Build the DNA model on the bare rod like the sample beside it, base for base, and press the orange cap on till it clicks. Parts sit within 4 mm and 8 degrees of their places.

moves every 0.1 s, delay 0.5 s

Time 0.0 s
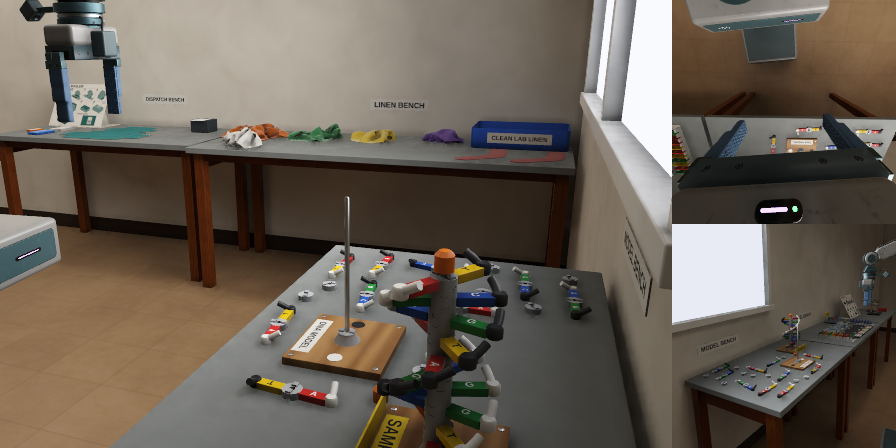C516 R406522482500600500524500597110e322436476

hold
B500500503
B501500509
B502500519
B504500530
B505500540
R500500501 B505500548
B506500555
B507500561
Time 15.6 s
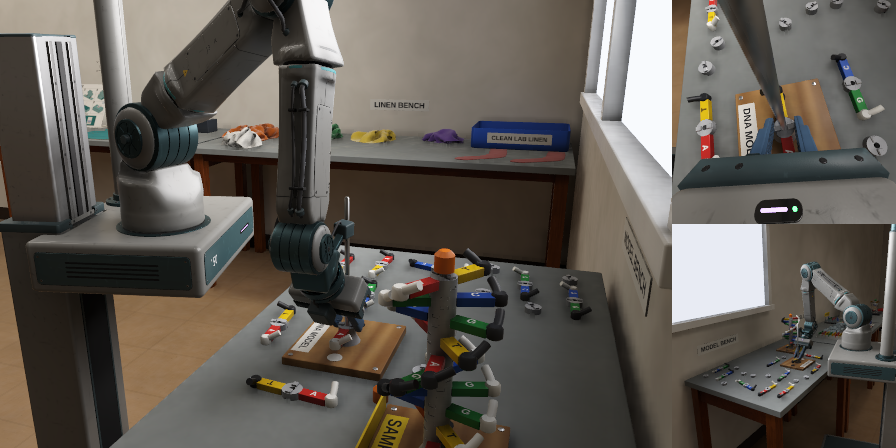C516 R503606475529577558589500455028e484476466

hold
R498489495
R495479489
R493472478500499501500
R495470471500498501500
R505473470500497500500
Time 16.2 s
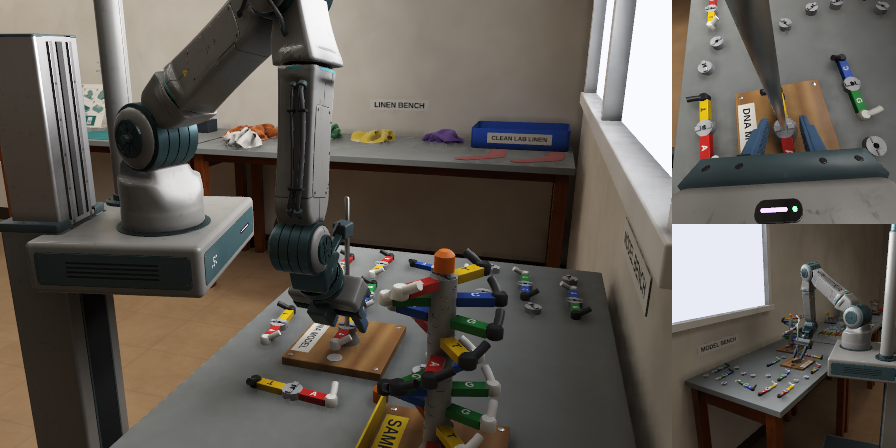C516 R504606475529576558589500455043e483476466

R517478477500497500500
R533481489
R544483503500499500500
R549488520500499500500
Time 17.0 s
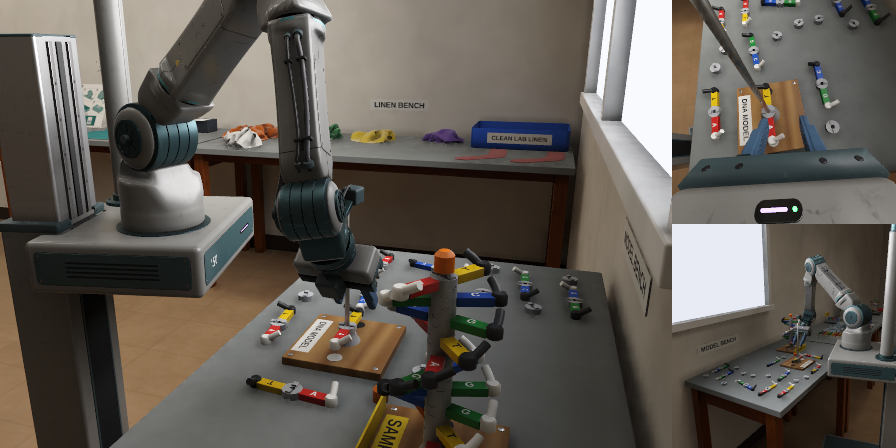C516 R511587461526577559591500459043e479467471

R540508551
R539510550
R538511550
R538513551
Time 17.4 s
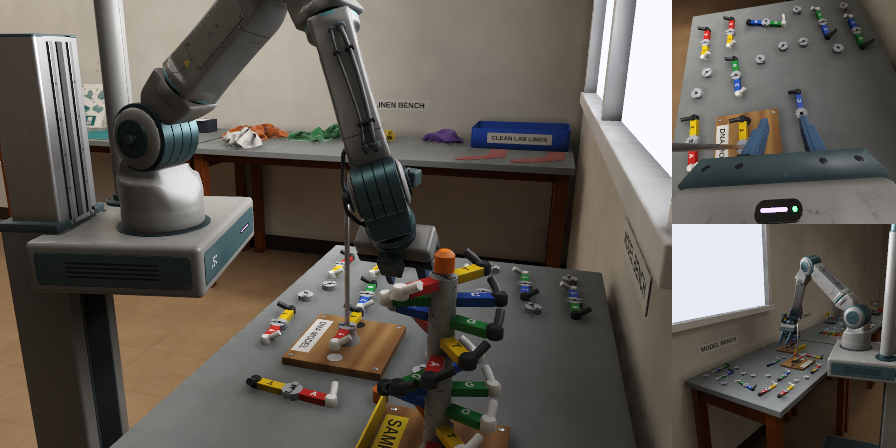C516 R532586476525577559592501460043e486468481

R537515550
R535516547
R531516542
R525515534
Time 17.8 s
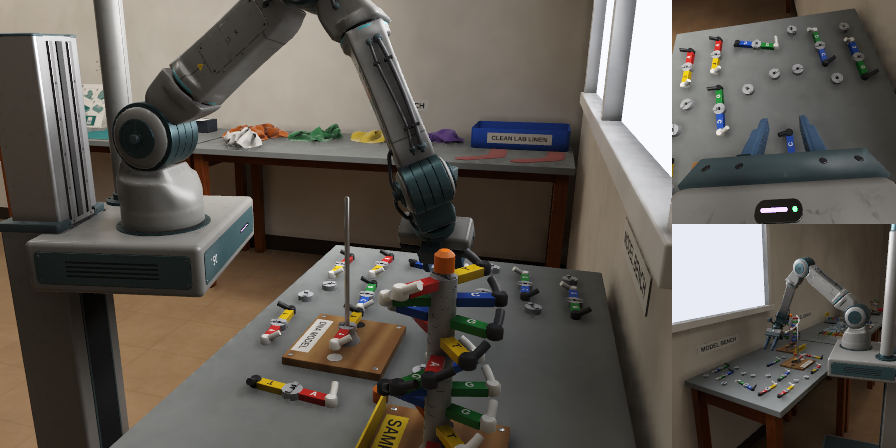C516 R549590498525577559592500461043e493473491

R519515526e512518516
R512513515
R507510507
R503504502
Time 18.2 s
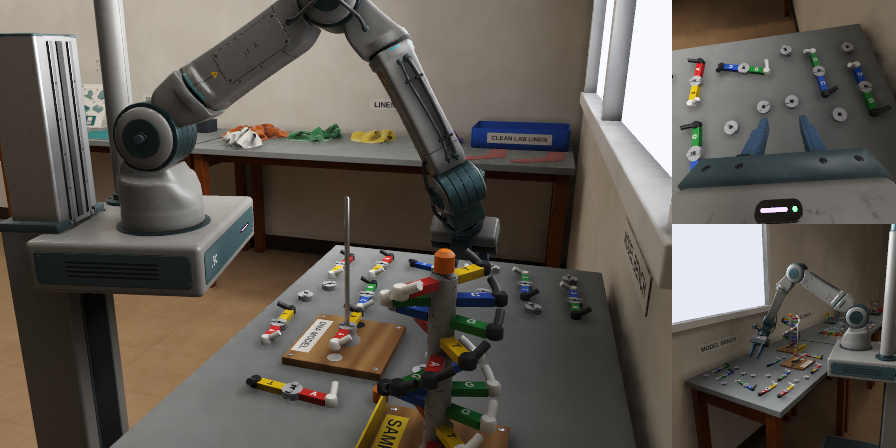C516 R564596518525577559592500461043e501481500

R500501501
hold
hold
hold
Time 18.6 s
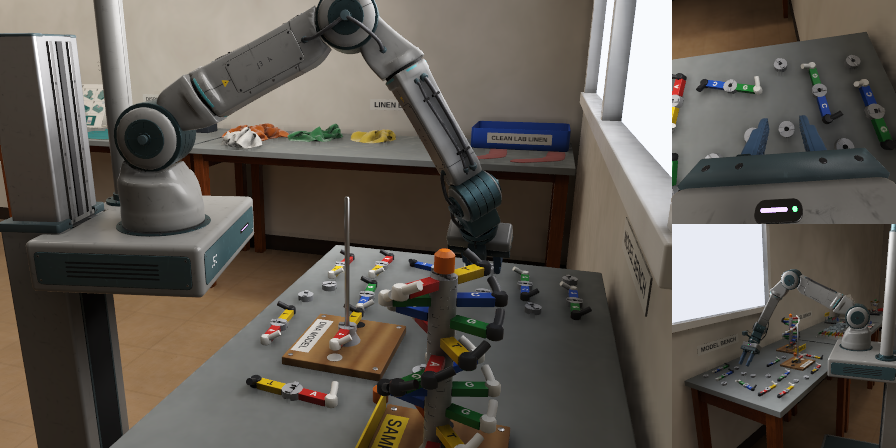C516 R571602528525577559592500461043e505487505

R500513499
R500525499
R500527500
R499520500
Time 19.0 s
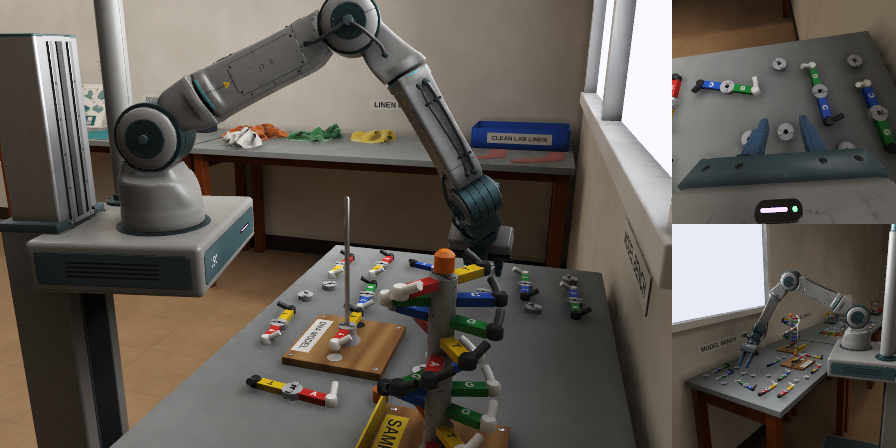C516 R572603529525577559592500461043e505487505

R499511500
hold
hold
R500500500500500500460
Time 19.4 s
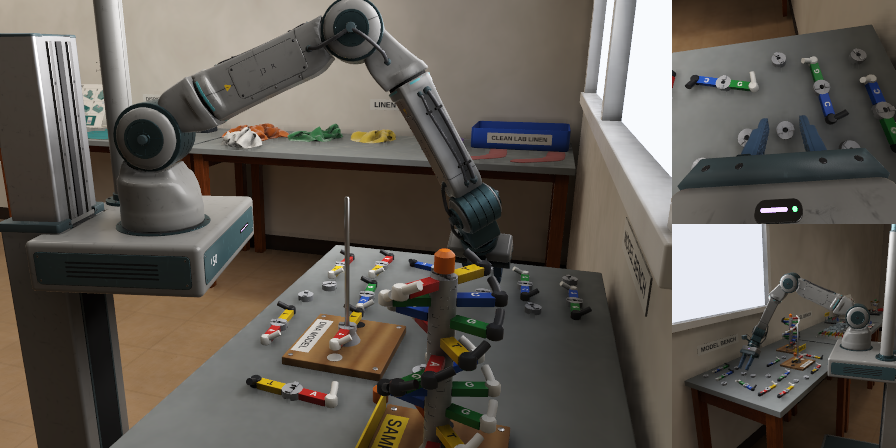C516 R572610528525577559592500461043e508493504

R500500500500500500460
R500500500500500500465
hold
hold
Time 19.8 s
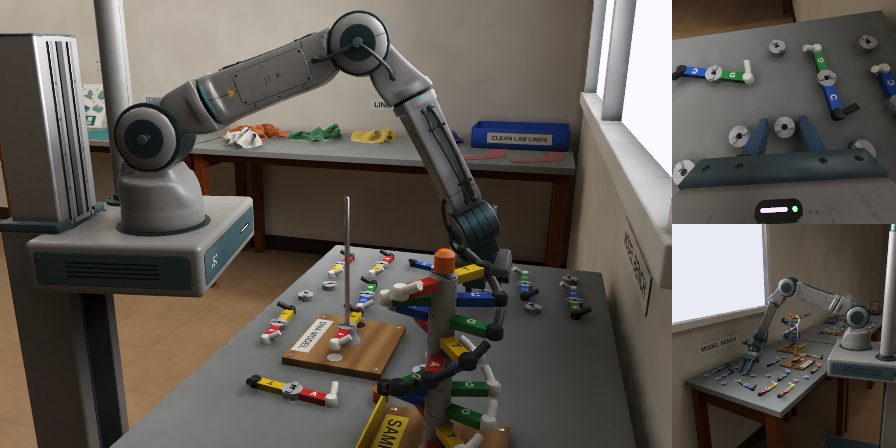C516 R571614528525577559592500461043e508495503

hold
R498487499
R495474497500499500500
R485461490500497500500
R474455483500495501500
R465452477500493501500
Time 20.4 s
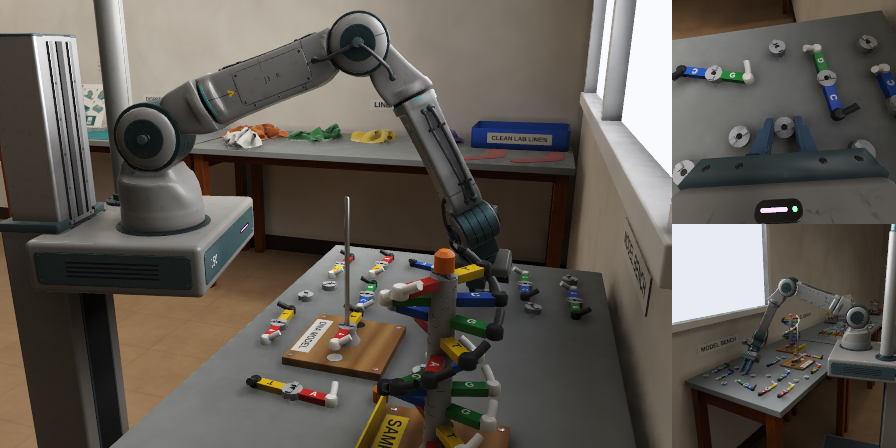C516 R571614528525577559592500461029e509495503

R459454474500491500500
R456456473501490500500
R455457471501490501500e468465494
R454458470500490501500
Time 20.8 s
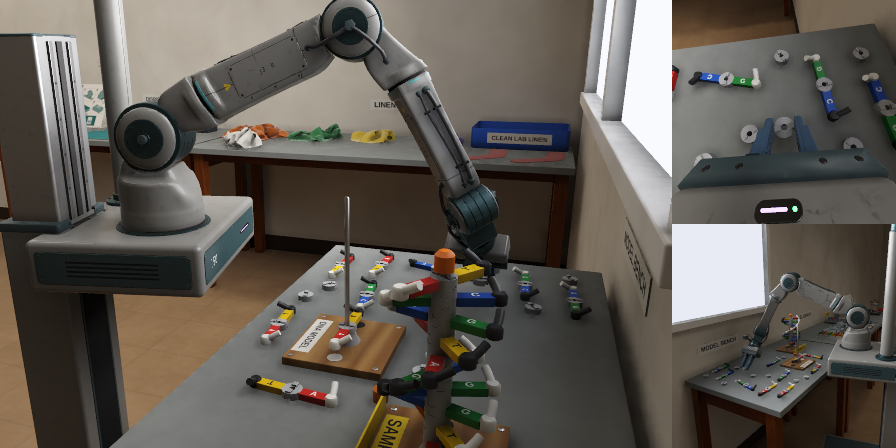C516 R567602526524577560593500463029e502482502

R453459471500490501500
R453459470500490501500
R453460468500490501500
R453461468500490501500
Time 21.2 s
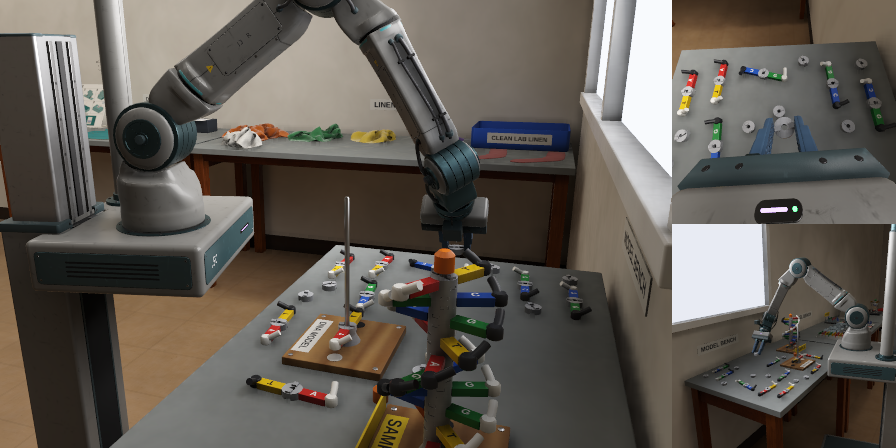C516 R550582515517576562597499475029e489466498

R453462467500489501500
R456467465500489501500
R461474463500490501500
R469484464500491501500
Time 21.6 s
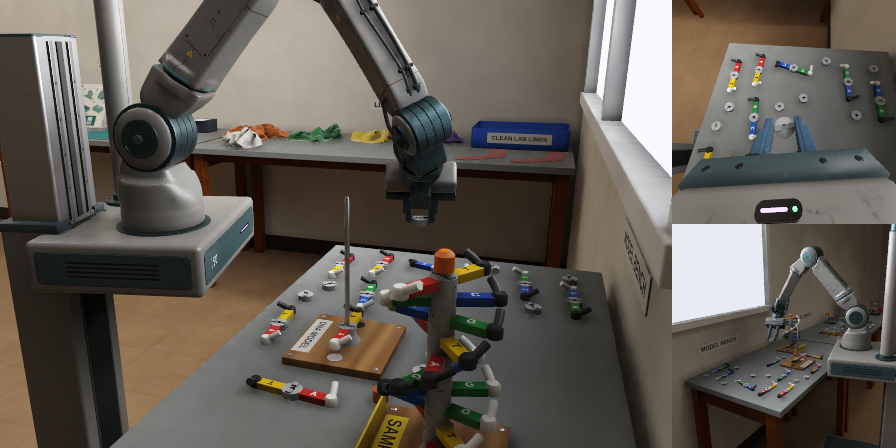C516 R531565502508577564599500488029e473454496

R478493468500492500500
R486499476501494500500
R492501485501496501500
R497500493
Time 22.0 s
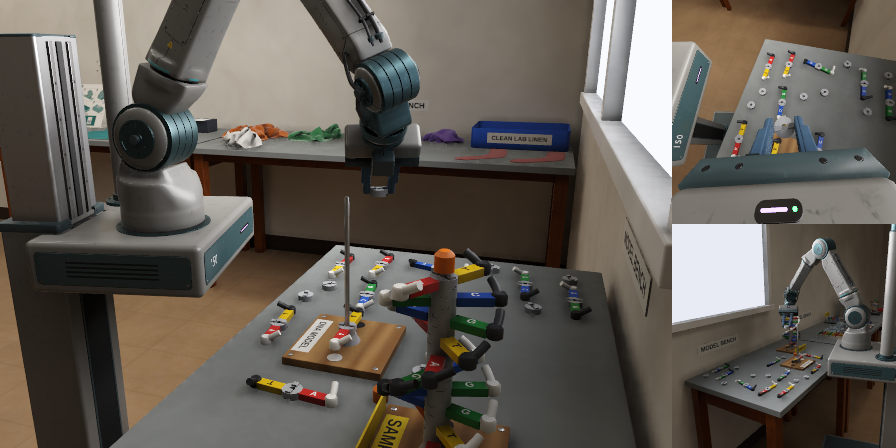C516 R512550488498577564600500503029e461447494

hold
R500500500
hold
hold
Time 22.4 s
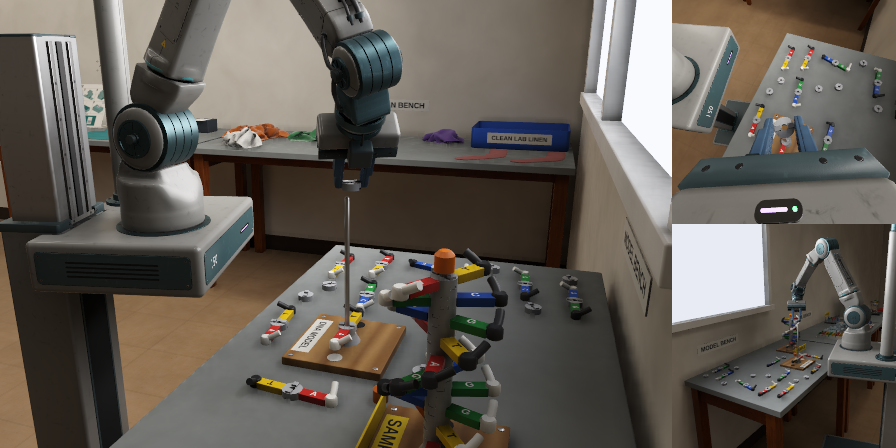C516 R503547476492576564599500513029e462448490

R499501501
R499503502499501500500
R499504502499502499500
R500505502
R500505500
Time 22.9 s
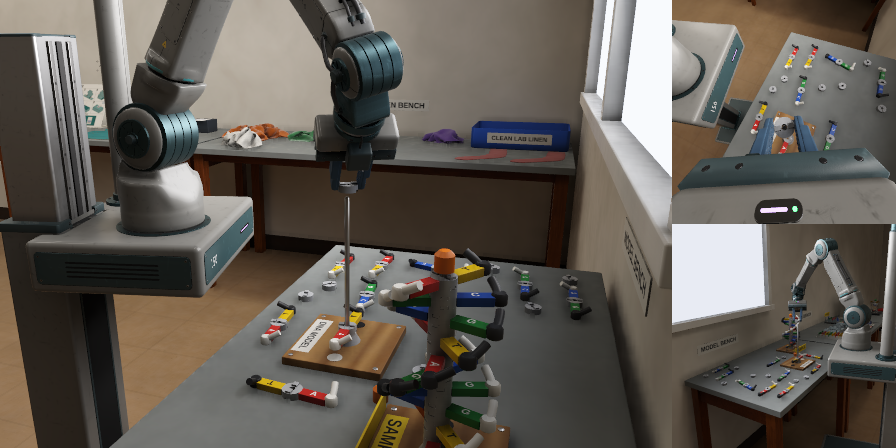C516 R503547475491576564599500514029e462448489

R500506500
R500506500
R500505500
R500504500
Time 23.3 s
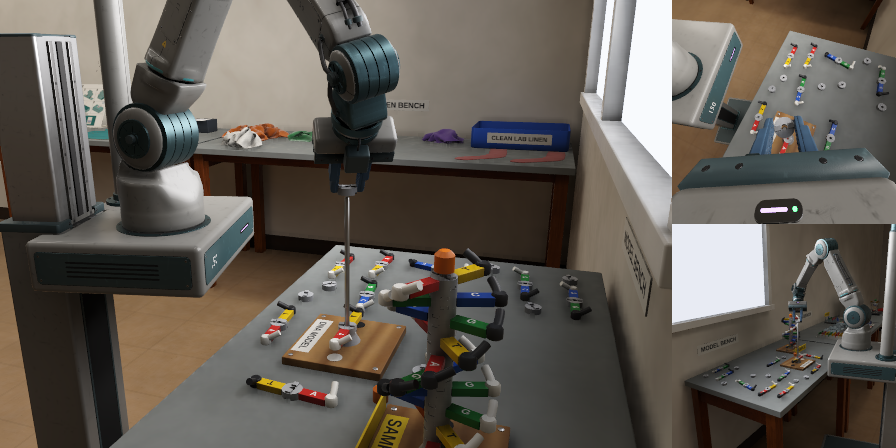C516 R503549476493577564599500512029e462448490

hold
hold
hold
R500511500
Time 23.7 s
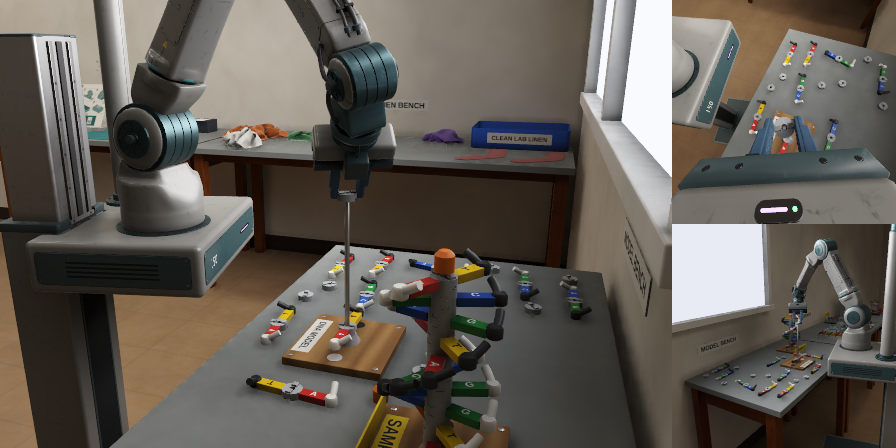C516 R503551476493577564599500512029e463449489

R500525500
R500540500501500501500
R500550500
R500555500
R500556500
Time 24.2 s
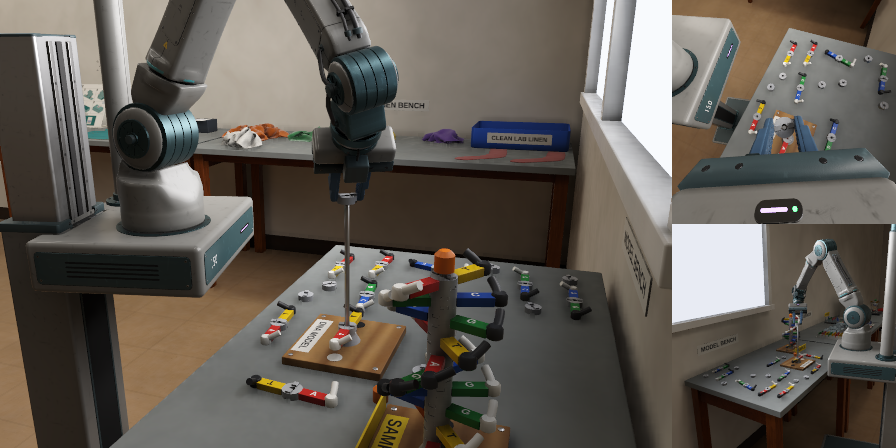C516 R503552476493577564599499512029e464450488

R500555500
R500553500e527533484
R500546500
R500537500
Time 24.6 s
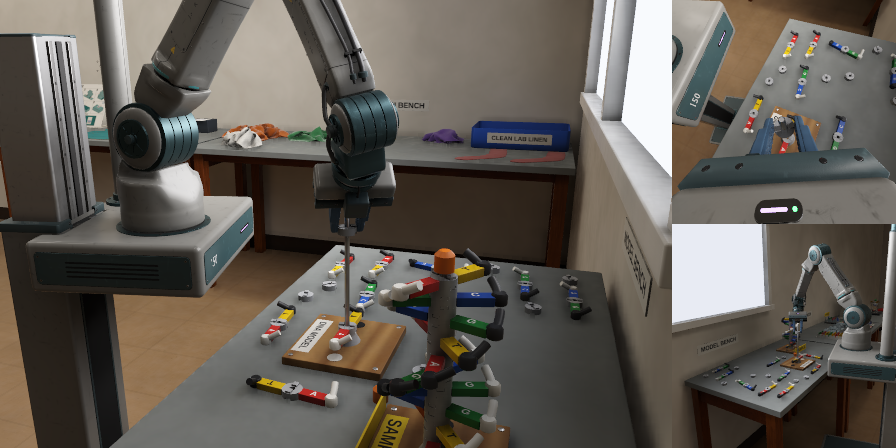C516 R503570476492576565599500512029e475459482

R500525500
R500516500
R500508500
hold
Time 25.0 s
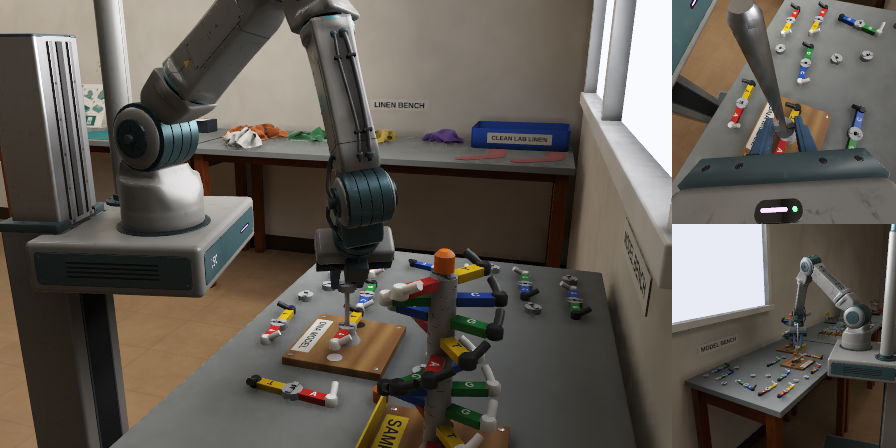C516 R502593476492576565599501512029e486473474

hold
R500500500500500500514
hold
hold
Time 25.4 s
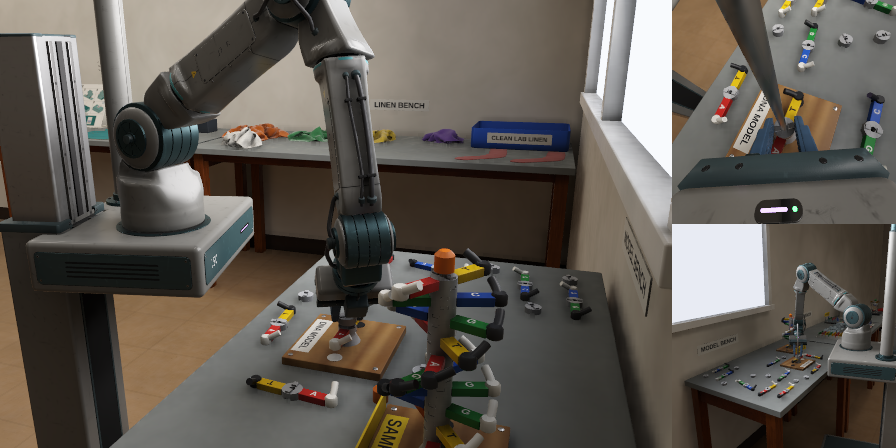C516 R502603476492576564599500512029e489479471

hold
hold
hold
R500489494
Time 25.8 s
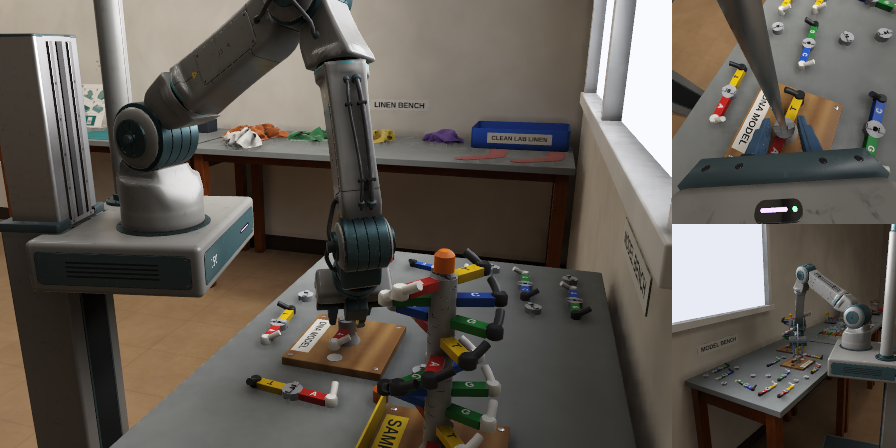C516 R503603476492576564599500512043e489479471

R500478486499502500500
R495473476499507499500
R489475471499513499500
R480481476499516500500
R473487489499516500500
R466490510500512500500
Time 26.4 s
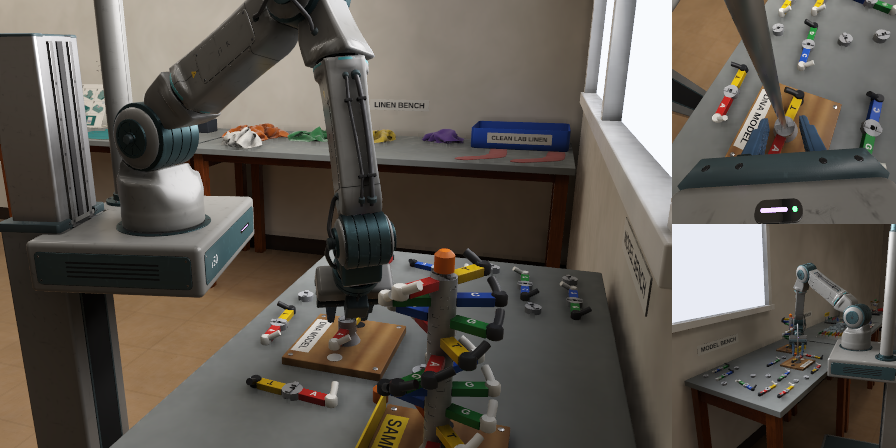C516 R503599473493577564599500511043e487476472

R462489530501508500500
R464488546502503500500
R472488556502499500500
R487489562501495500500
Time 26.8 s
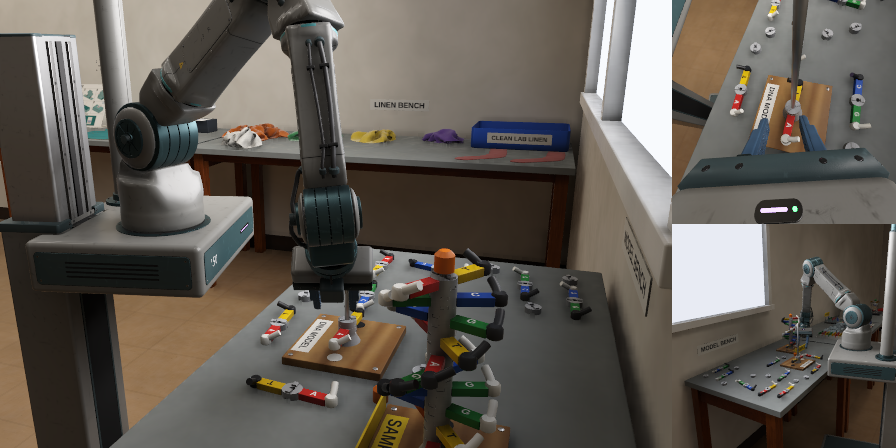C516 R495591464507578563599500490043e478468468

R501490564500493500500
R516492563500493501500
R526495560500493501500e507493537
R531498559500495500500e510497535
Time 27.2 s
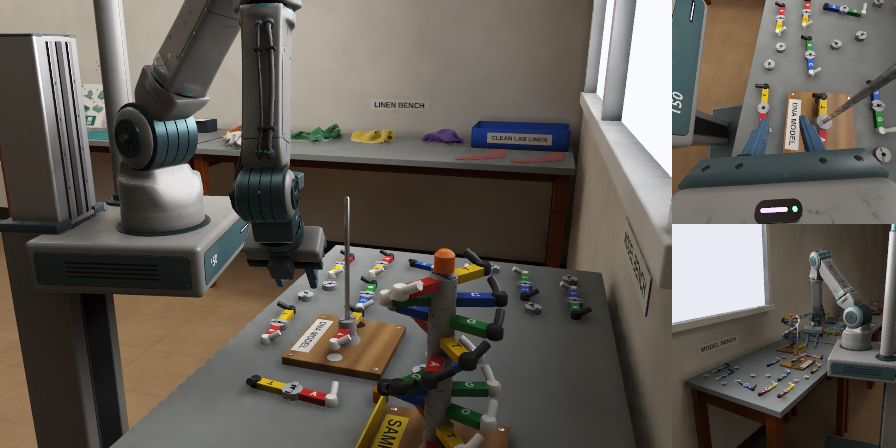C516 R480586481511576564599499483043e469458474

R531502560
R527507562500501499500
R523511563500504499500
R518516563500507500500
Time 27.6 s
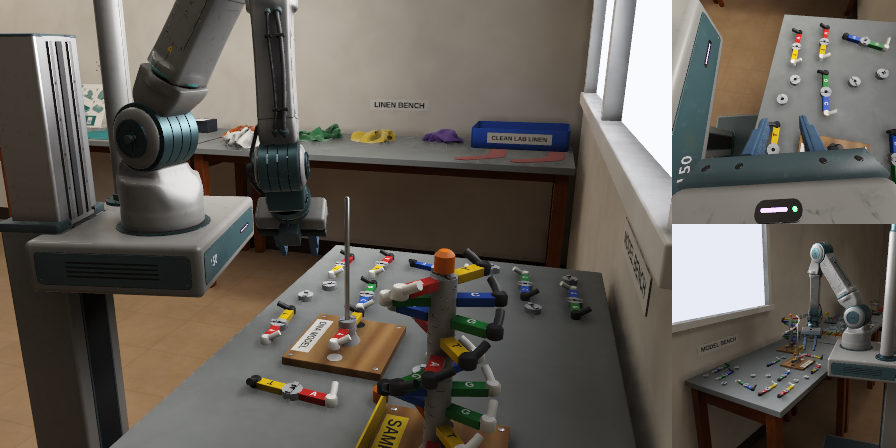C516 R485582508504577564600500493043e469452489

R514521562500509500500
R510524559501510499500e528521530
R507525554501510499500e527523536
R505524543500508499500
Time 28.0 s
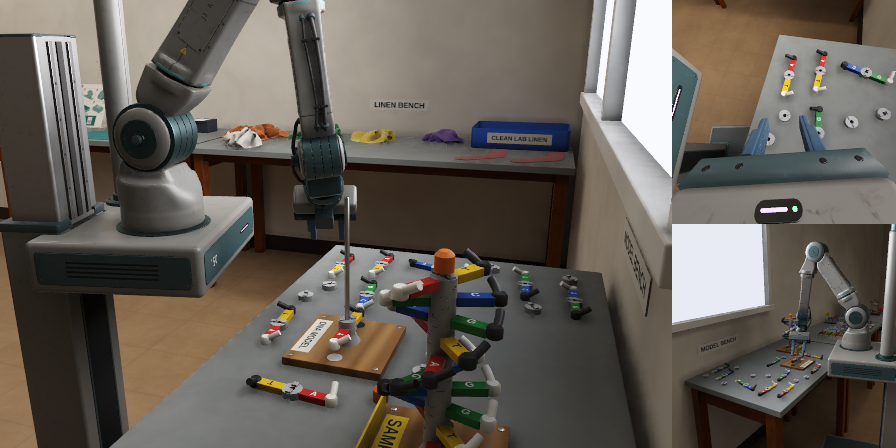C516 R496585534504577563600500493043e474454501

R504522532500506499500
R503517519501504499500
R501512510501503500500
R501506503
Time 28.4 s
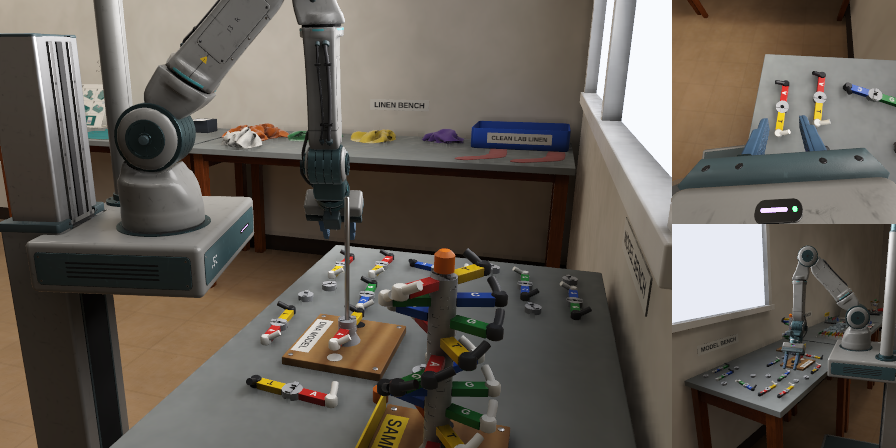C516 R500595559512577562598500480043e485462513

hold
hold
R500500500
hold
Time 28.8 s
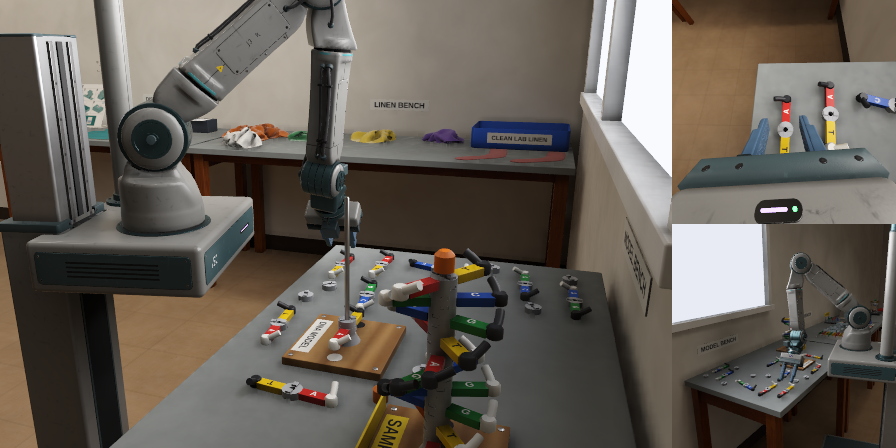C516 R501602568516577562597500474043e492469523

hold
R500513500500498500500
R500525500
R500527500500498500500
R500520500
R500511499
hold
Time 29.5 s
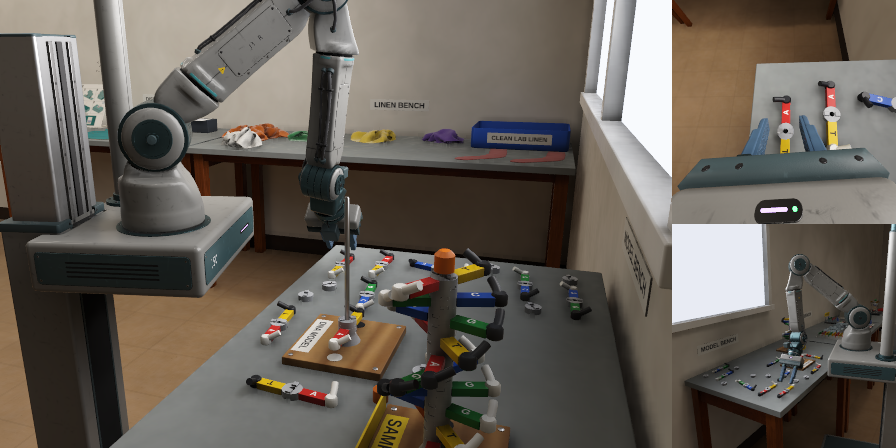C516 R501603569517577562597500474043e494472524

hold
R500500500500500500460
R500500500500500500460
R500500500500500500465
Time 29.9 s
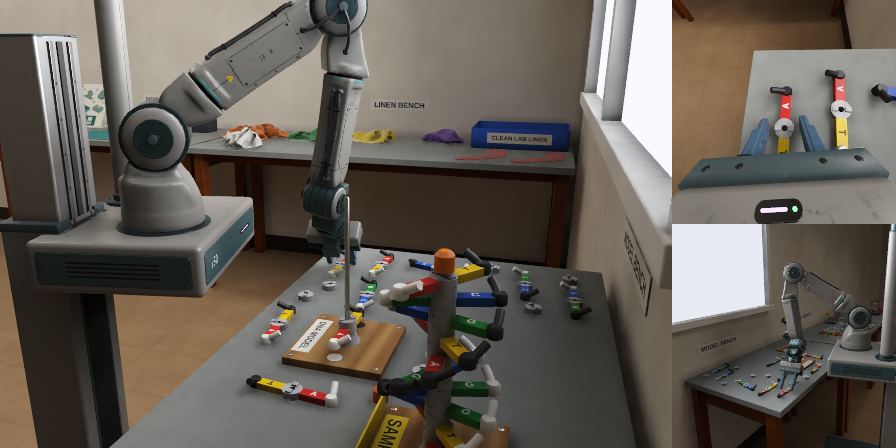C516 R501613569515577562597500476043e500480526

hold
hold
hold
R500488499
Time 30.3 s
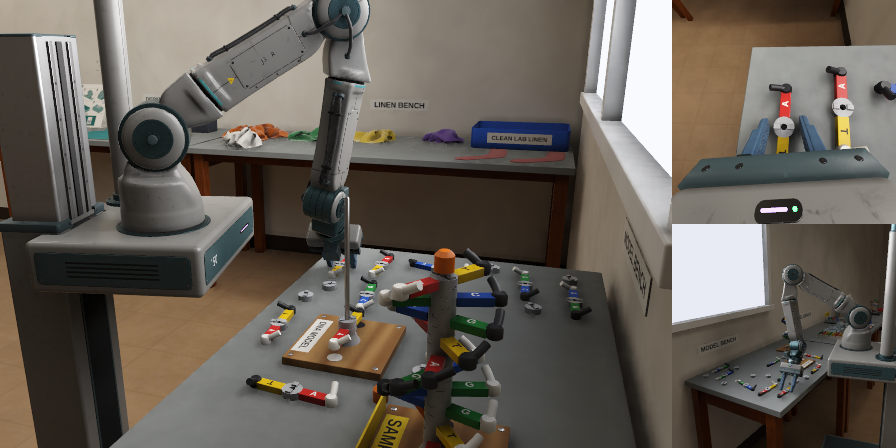C516 R501614569515577562597500476029e500481526

R500475495500499500500
R501463484500497500500
R503457472500494500500
R505455461500492500500
R506456454500490500500
R506458451500490500500
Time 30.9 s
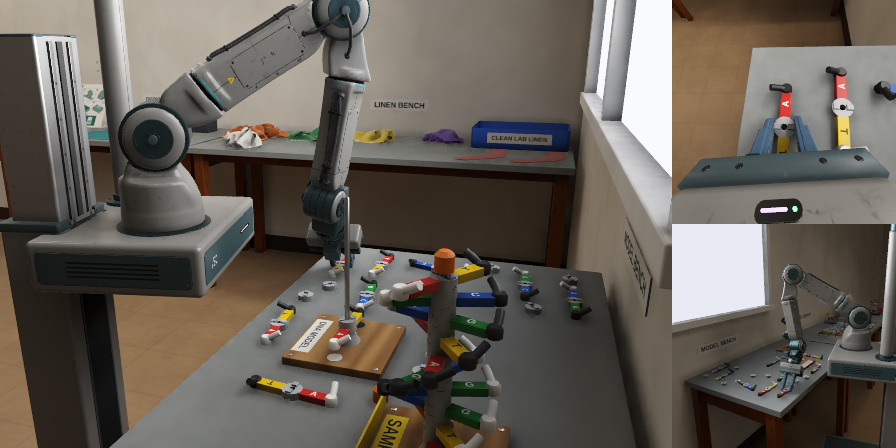C516 R502610568515577562597500476028e497475524

R506459449500490500500
R506460449500489501500
R506461448500488501500
R506462447500489501500
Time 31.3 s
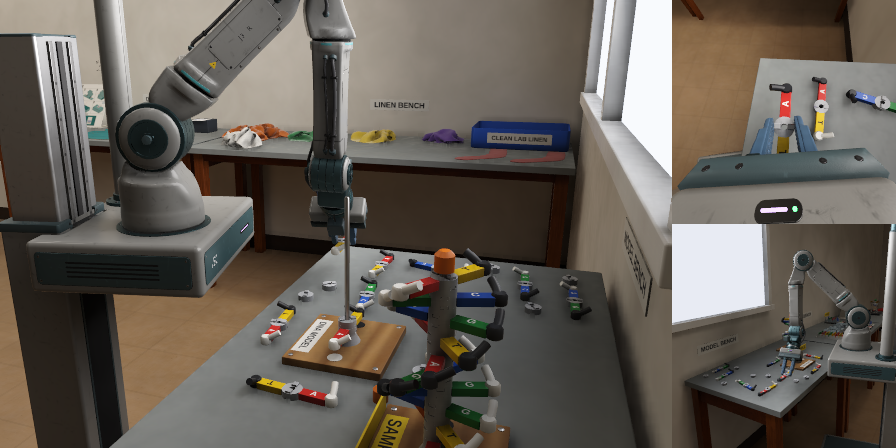C516 R503592555510577563599500485028e482459508

R506462447500489501500
R506462447500489501500
R505463447500489501500
R504464445501488500500
